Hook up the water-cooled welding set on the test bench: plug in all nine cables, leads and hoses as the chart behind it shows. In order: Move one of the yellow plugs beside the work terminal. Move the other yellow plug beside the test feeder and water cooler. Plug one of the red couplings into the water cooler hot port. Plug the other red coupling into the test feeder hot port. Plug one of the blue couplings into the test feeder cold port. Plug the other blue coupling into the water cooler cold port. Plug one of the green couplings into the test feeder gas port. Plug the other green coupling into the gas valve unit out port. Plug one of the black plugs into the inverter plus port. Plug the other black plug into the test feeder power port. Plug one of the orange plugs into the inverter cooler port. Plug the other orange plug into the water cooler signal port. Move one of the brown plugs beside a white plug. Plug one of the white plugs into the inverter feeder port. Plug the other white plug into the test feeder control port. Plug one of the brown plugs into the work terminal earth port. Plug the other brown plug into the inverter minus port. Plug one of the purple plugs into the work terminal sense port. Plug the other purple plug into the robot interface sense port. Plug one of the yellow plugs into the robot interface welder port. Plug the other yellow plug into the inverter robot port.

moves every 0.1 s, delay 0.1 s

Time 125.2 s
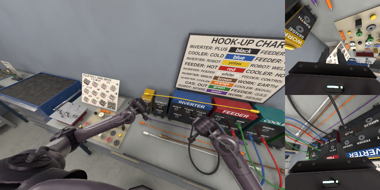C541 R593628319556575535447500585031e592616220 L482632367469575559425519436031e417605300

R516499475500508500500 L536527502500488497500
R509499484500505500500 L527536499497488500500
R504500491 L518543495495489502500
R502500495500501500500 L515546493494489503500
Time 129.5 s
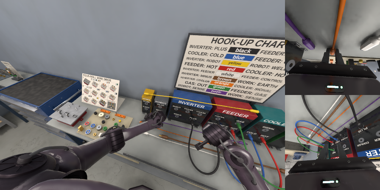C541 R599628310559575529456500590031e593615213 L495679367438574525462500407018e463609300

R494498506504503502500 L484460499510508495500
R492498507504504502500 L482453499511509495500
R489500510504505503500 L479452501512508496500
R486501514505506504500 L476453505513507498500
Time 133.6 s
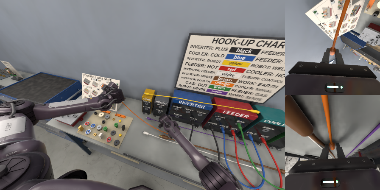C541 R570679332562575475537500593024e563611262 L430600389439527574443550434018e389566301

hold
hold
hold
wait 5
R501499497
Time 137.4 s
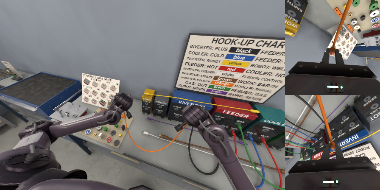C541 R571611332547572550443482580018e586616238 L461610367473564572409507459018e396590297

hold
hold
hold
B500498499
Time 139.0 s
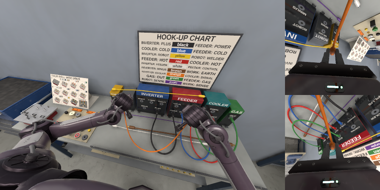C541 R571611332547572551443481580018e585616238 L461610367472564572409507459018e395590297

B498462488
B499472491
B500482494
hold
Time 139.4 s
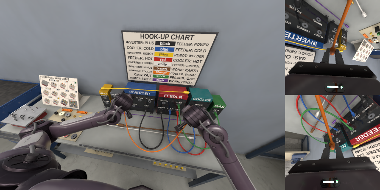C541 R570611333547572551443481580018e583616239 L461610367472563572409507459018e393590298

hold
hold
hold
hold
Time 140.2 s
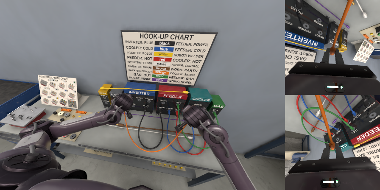C541 R571611332547572551443481580018e586616238 L462610367473564572409507459018e396590297

R509502506500495498500 L512502501499503501500
R521505514499490497500 L527505502499507502500
R530508519498487496500 L540507504499510502500
R534508523499485495500 L546509505498512502500
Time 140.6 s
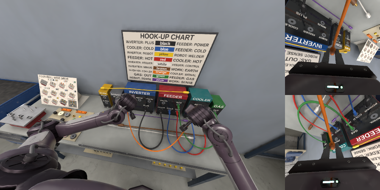C541 R578613337544572554434485574018e587617236 L470612368476564573406505466018e400592299

R535508524499484494500 L547510505498512502500
R534508524499484494500 L546510504498512502500
R533509523499483494500 L545510505498513502500
R531511523498483494500 L542513505498513502500
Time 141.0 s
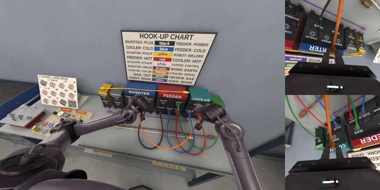C541 R593617348536570562417493556018e583619234 L490617371488566574401500484018e413599303

R525520522498484496500e506494511 L536521507498512501500
R520529521497485498500 L530530511496513500500
R514537518497485499500 L521538514495513500500
R507542516497486500500 L513543514495512499500
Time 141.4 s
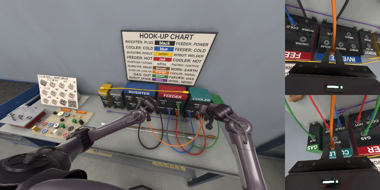C541 R604628358524571566406499534018e584617238 L506628375501570571400498503018e426610299

R503538512497488501500 L507540512496510498500
R502529509497491501500 L504532509497508499500
R500515505498495500500 L501517505498505499500
R499504501
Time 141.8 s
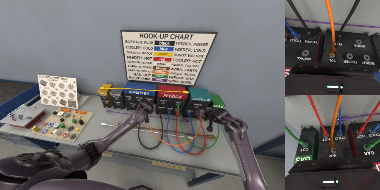C541 R606644363512574566402500518018e587614240 L510644381511574566402500517018e436620287

L498500499500500500500
hold
L498499499
R499499499
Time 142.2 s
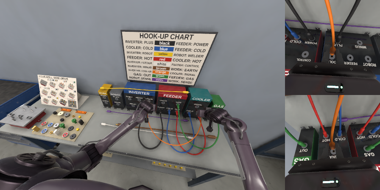C541 R606644364512574566402500518018e587614241 L510644381512574566402500518018e437621285

hold
R498499499 L498499500
R497499499
hold
hold
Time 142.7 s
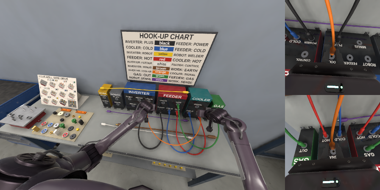C541 R605644364512574566402500518018e587614241 L509644381512574566402500518018e436621285

hold
R502497509 L500499508496500501500
R503496518 L502498517493501501500
R503497518 L503498516495501501500
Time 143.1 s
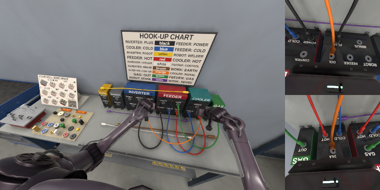C541 R606644367512574566402500518018e587613243 L510644384511577563402500518018e439621287

R502499513 L502499512498500500500
R500498509 L500498509
R499497506 L500498506
R500497506 L500499506
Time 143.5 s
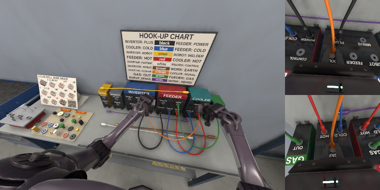C541 R607644372512574566402500518018e586610248 L511644389511579560402500518018e446619288

R501498508 L500500508
R501499510 L501500510
R502499511 L501500511
R502499512 L501500512501500500500
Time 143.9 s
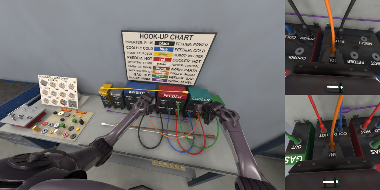C541 R608644376512575565402500518018e587608254 L512644393511579560402500518018e449618292

R502499514 L502500515
R502499512
hold
hold
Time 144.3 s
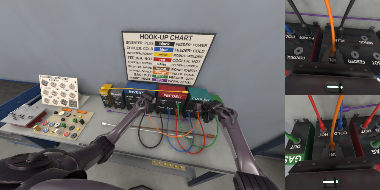C540 R608644379512575565402500518018e587607258 L512644396511580559402500518018e451617295

hold
R501498509 L501500509
R501499507 L500500506
R500499504 L500500504
R500499503 L500500503
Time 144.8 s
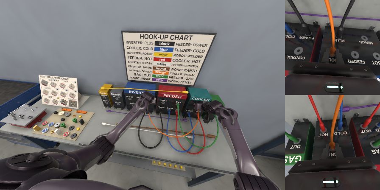C541 R608644378512575565402500518018e587607256 L512644395511580560402500518018e450618294

R500499503 L499500502
hold
hold
hold
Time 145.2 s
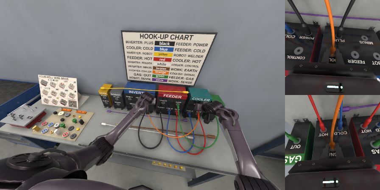C541 R608644377512575565402500518018e587608255 L512644394511579560402500518018e449618293

R500499502 L499499501
R500499501501500500513 L499500500501500500513
hold
hold
hold
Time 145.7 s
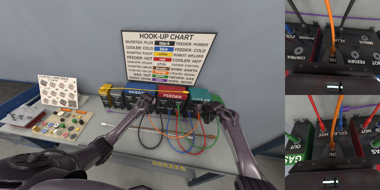C541 R608644376512575565402500518018e587608253 L512644393511579560402500518018e448618292

hold
hold
R498496495 L498496496
R497487488 L497487489
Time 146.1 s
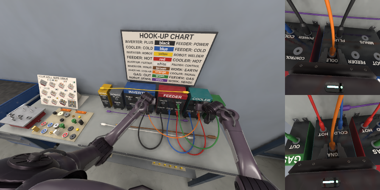C541 R608644376512575566402500518031e586608252 L511644393511579560402500518031e448618290

R496478480 L497477481501500500500
R495469474 L496469474503500499500
R496464469500500500505 L493464470504499499505
R497467468500502500500 L486464469501498497500
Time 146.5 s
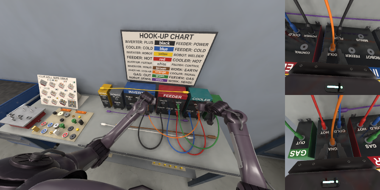C541 R606635368512574566402500518031e586611248 L510635385512577562402500518031e443619289

R498474470500505500500 L478466470497497494500
R498482471500508500500 L471471471492495493500
R497487473500509500500 L467477472489493492500
R492492478500510500500 L466487477490491492500
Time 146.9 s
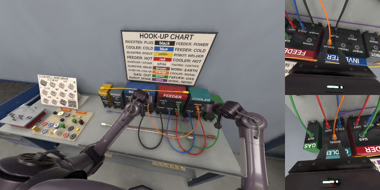C541 R606623355517574565403500525036e582616244 L502620373515579560401508514036e440623282

R486496482500511500500 L468495483493488494500
R481499487500511500500 L471501488496484497500
R479501491500510500500 L472505491498482499500
R477502492500510500500 L473508493498482499500
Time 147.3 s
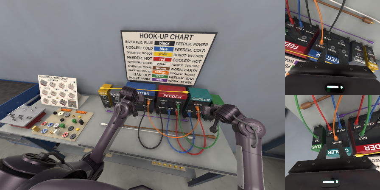C541 R600621348527574562408500540036e578620238 L488617365512584554402518494036e438625277

R476503492501511500500 L474510493498482498500
R475504491501511501500 L475512492499482499500
R475504491500510501500 L475511492499483499500
R474504492500510500500 L473511493499483499500
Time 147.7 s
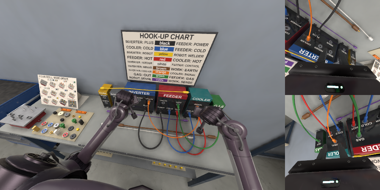C541 R590623344537573557416499555036e583619234 L476622362498585553408519467036e424622277

R474504492500511500500 L474511493499482499500
R475504492500510501500 L474512492499482498500
R475504492500510501500 L475512492499483498500
R474504492500510500500 L477512493499483499500
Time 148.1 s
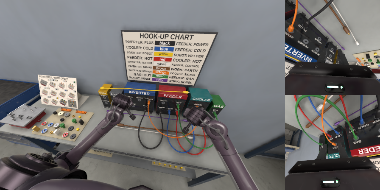C541 R579625341545574551426499568036e587616237 L465627359486586550421521443036e414618276

R475504492500510500500 L479513493499482500500
R480503493500509501500 L483519495498483501500
R485502495500506501500 L489527498498484502500
R492501497500503500500 L500536501497484504500
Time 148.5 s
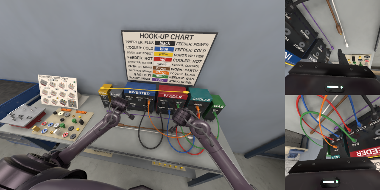C541 R568627338552574543438498578036e586614243 L456634357474587543439520423036e408615276

L509543504496485505500
R501500499 L513545506497485506500
R501500499500500501500 L514544506497486506500
L512538505497488505500
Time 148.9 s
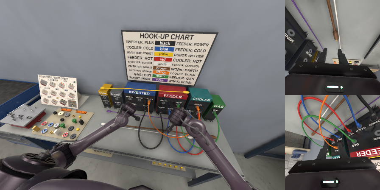C541 R566627338553574542440498580036e585614245 L458653359458586530459512410036e413614285

L509530503498491503500
L505516500499495502500
hold
hold
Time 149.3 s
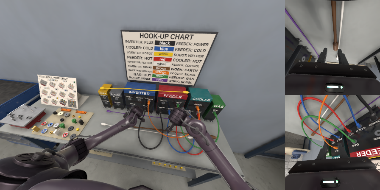C541 R566628338553574541440498580036e584614244 L461667361449583520472506404036e422615290

R500499498
hold
hold
R501500499 L501499499
R502500499 L501499499
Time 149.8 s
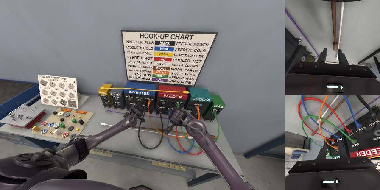C541 R566627338553574541440498580036e584614244 L461667361449584520471506404036e423615290

L501499499
hold
hold
hold
L492505499498496498493
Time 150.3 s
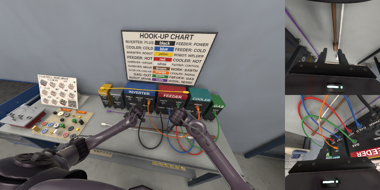C541 R566628338553574541440498580036e585614244 L462667361449584520471506404036e423615290

L484511499496492497500
L481512499496491498500
L482513498496492498500
L486517499
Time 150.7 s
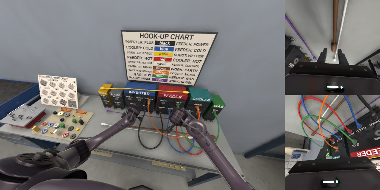C541 R566628338553574541440498580036e585614244 L455671361450586510483501402036e425617287

L492520500
L498513504
L501503507
L501501505
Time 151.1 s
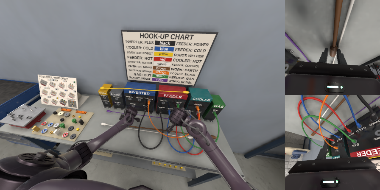C541 R566628338553574541440498580036e585614244 L452678362451587508485500401029e427618286

L500504501
hold
L500503500500500500471
hold
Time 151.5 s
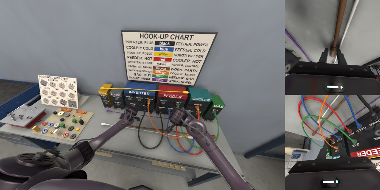C541 R566628338553574542440498580036e585614245 L452678364451587508485500401029e428618288

hold
hold
hold
hold
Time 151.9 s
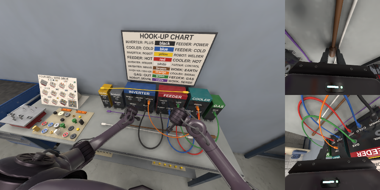C541 R566628338553574542440498580036e585614245 L452678364450586507485499401023e429618288

hold
hold
L494493497502500499500
L487484496
L478485502
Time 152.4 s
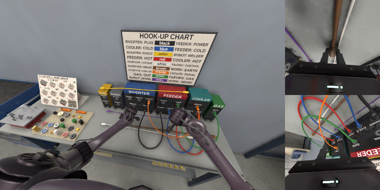C541 R566628338553574541440498580036e584614244 L450676363451587508485501401023e427618287

L472492510501501500500
L469497514
L469499516500501500500
L473502516500501500500
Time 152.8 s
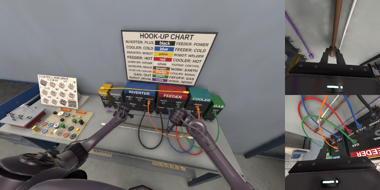C541 R566628338553574542440498580036e585614244 L438674368451587509484501401023e422618285

L477505513
L485512507
L494516502
L499511499
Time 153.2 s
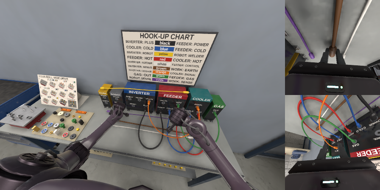C541 R566628338553574542440498580036e585614244 L430678374451587509483501401023e424618286

L500506498500501500500
R500500500
hold
L500500500500500500500
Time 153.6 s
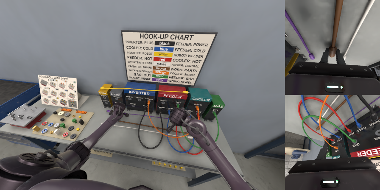C541 R566628338553574542440498580036e585614245 L429679375451587510483502402023e424618287

hold
hold
L500500498
hold
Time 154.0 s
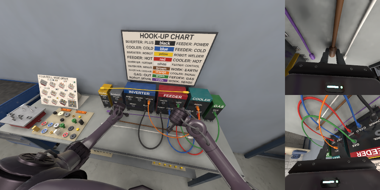C541 R566628338553574541440498580036e585614244 L430678375452587510482502402023e424618286

L500498498
hold
hold
L501499499
L501499499500500500513
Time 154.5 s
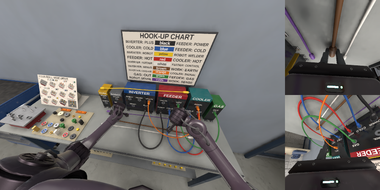C541 R566627338553574542440498580036e585614244 L430678374452587510482502402023e424618286

hold
hold
hold
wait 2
L500497498
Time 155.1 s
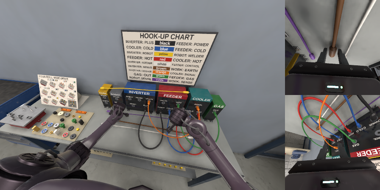C541 R566628338553574541440498580036e585614244 L430678374452587510482502402036e424618286

L500489495499502498500
L499480492498504496495
L497467495500505498500
L495455500503504501500
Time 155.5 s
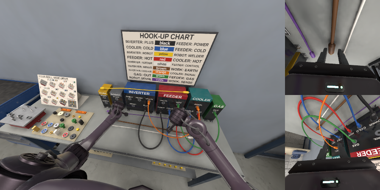C541 R566628338553574541440498580036e585614244 L429674373455589510479501402036e422618283

L494451506506503506500
L492451511509501510500
L491451514510501512500
L491455514510500512500
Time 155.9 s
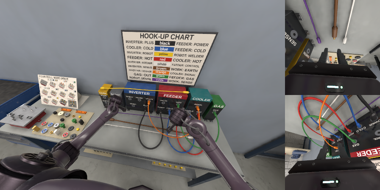C541 R566628338553574541440498580036e585614244 L427653376449583520474508404031e412613286

L492474516509498511500
L494497519507497509500
L496520520505496506500
L498536519503495504500
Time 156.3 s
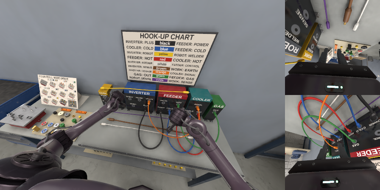C541 R566627338553574542440498580036e585614244 L423642384435570530474516405031e407603295

L499542518502494503500
L500542517503494502500
L501536514503496502500
L501528509502497501500
